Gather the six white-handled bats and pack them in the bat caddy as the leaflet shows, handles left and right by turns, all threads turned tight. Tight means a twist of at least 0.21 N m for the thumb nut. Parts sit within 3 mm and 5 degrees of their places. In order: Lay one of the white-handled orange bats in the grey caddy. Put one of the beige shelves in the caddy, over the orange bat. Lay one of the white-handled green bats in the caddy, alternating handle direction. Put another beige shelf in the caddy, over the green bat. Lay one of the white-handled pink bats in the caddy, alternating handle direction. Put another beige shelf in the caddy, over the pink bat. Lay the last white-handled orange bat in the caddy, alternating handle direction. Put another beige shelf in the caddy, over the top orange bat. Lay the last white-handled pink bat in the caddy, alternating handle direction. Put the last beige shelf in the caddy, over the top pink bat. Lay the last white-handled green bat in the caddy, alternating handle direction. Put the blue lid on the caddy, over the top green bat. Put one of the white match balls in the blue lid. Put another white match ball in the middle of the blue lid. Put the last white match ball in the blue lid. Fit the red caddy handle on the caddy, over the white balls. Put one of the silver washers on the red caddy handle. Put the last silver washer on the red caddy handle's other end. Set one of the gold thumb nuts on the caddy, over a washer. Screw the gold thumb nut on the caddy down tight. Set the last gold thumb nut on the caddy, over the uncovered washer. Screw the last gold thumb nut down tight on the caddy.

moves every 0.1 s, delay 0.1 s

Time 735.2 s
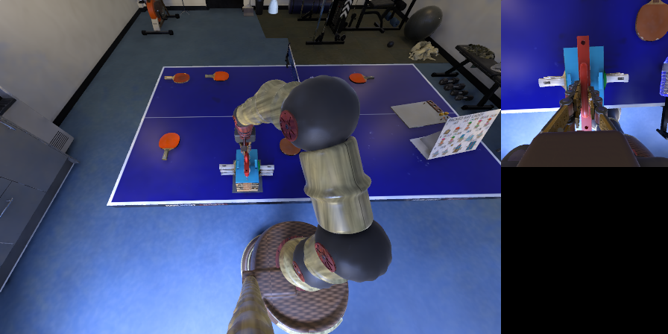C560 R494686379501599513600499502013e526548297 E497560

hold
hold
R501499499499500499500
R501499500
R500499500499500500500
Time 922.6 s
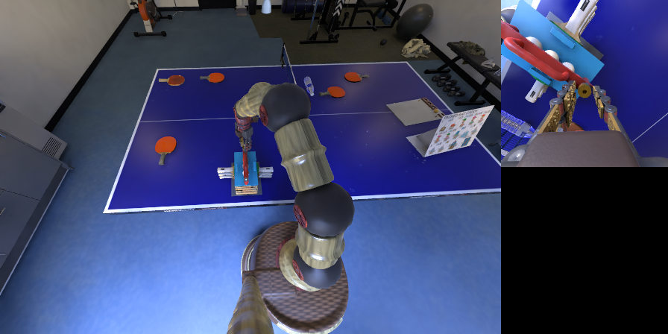C561 R491705399500600500425500567036e520568322 E497560

R501498499500463500500
R501498499500476500485
hold
hold
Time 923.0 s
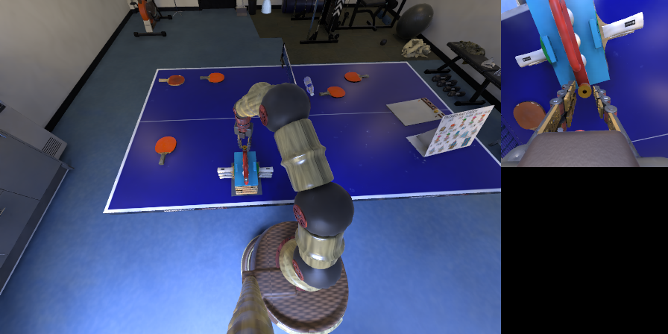C561 R491705399501600500401501516036e520569322 E497560

R501498499501500500500
hold
hold
hold
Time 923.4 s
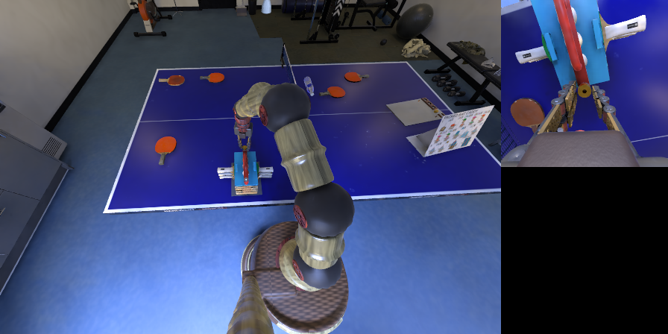C561 R491705399501600500401501514030e520568322 E497560

hold
hold
R502498498500500500493
R502498498500506500504
R502498498500517500500
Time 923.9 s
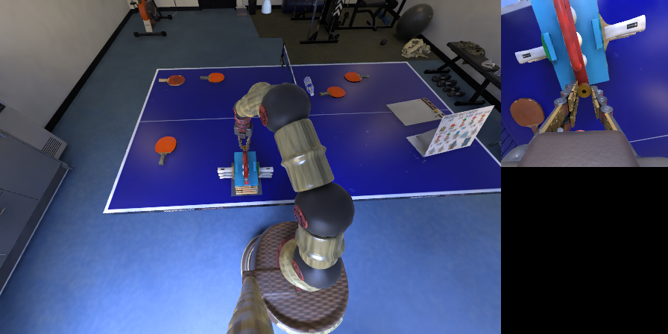C561 R491705399501600501401500514026e520568322 E497560

R502498498500531500500
R502498498500544500500
R502498498500552501500
R502498498500554501500
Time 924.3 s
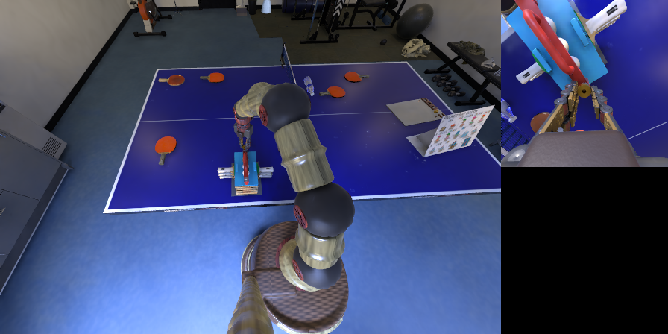C561 R491705399501600500416500554026e520568322 E497560

R502498498500555500500
R501498498500555500500
R501498498500555500500
R501498498500555500500
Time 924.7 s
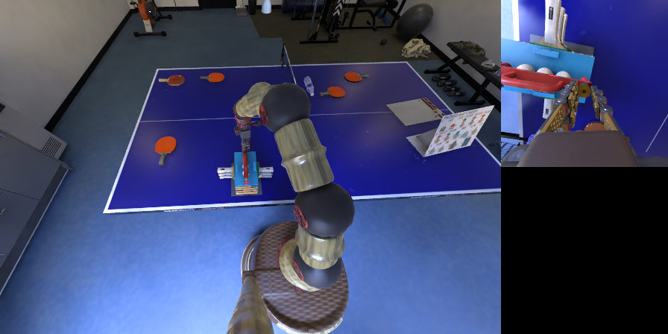C561 R491705399501600500481500598026e520568322 E497560

R501498499500554501500
R501498499500554501500
R501498499500554500500
R501498499500554500500
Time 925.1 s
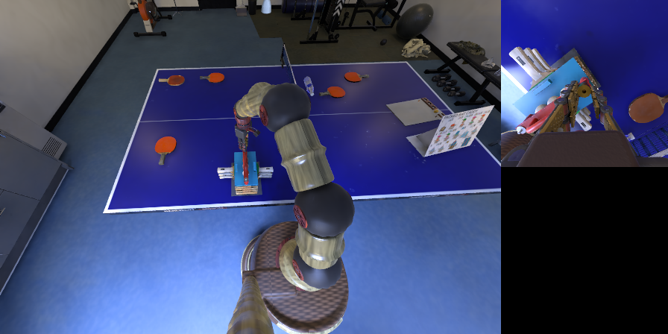C561 R491705399500600500558500581026e520568322 E497560

R501499499501554500500
R501499499501554500500
R501499500501554500500
R501499500500555500500
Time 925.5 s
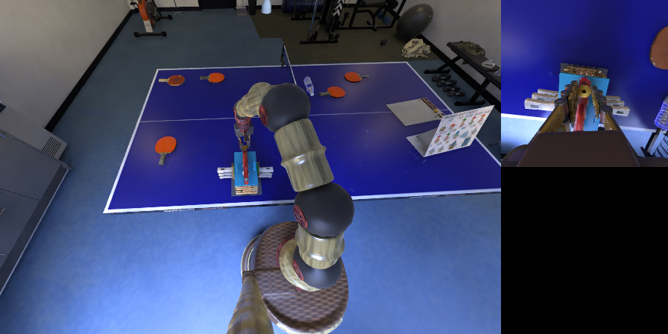C560 R491705399501600500599499514026e520569323 E497560

R501499500500555500500
R501499500501554500500
R501499500501554500500
R502499500501554500500
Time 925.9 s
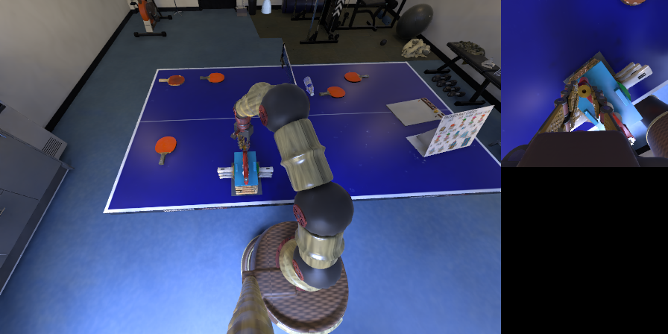C560 R491705399501600499578499437026e520569323 E497560

R502499500501554500500
R502499500501554500500
R502499500501554500500
R502499500501554500500
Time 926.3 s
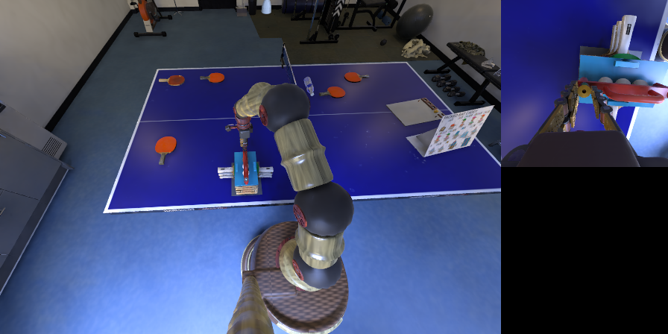C560 R491705399500600499508499400026e520569323 E497560

R502499499501548500500
R502499499501538500500
R502498499501524499500
R503498499501510499500
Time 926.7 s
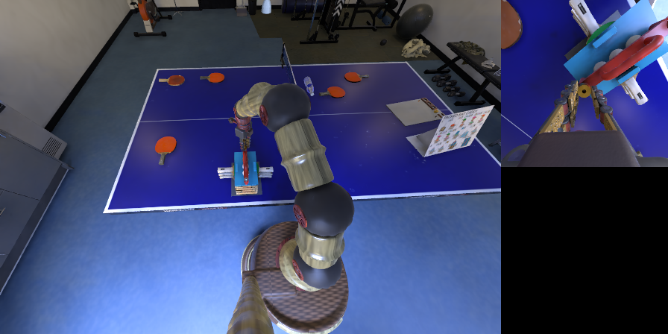C561 R491705399500600499442499418026e520569323 E497560

hold
R503498499500500500500
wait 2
R501498499500500500500
hold
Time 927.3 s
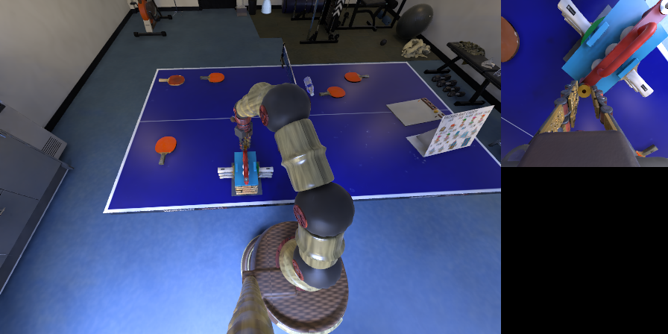C561 R491705399500600500435500424026e521569322 E497560

hold
hold
R501498499500500500500
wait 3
R501498499500500500510
hold
hold
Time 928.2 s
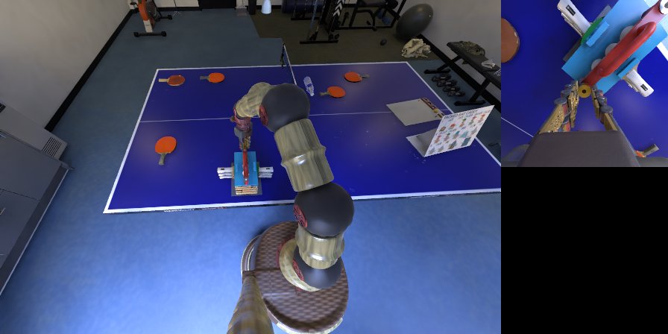C561 R491705399500600500434500425026e520569322 E497560

hold
hold
hold
R501498498500497500500
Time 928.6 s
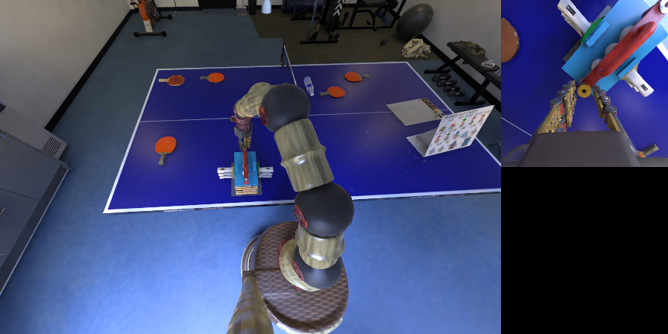C561 R491705399500600500434500425036e520569322 E497560

R502499499500487500500
R503499499500475500500
R502498499500461500500
R502498499500451500500
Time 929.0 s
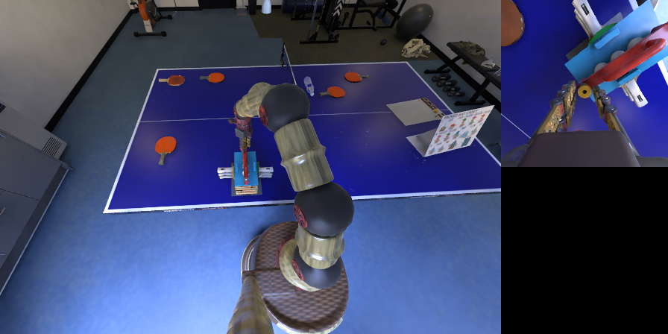C561 R491705399500600500457500410036e520569323 E497560

R501498499500447500500
R501498499500446500500
R501498499500446500500
R501498499500446500500
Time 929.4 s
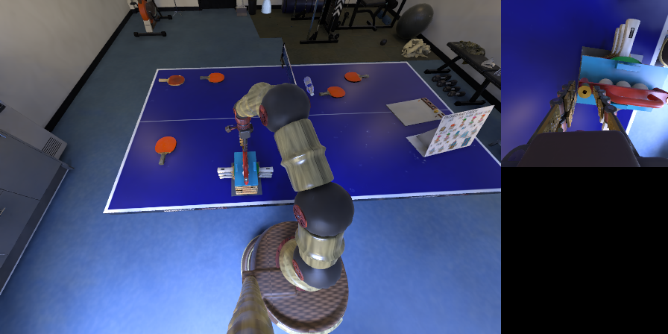C561 R491705399501600500534500406036e520569322 E497560

R501498499500446500500
R501498499500446500500
R501498499500446500500
R502498499500446500500
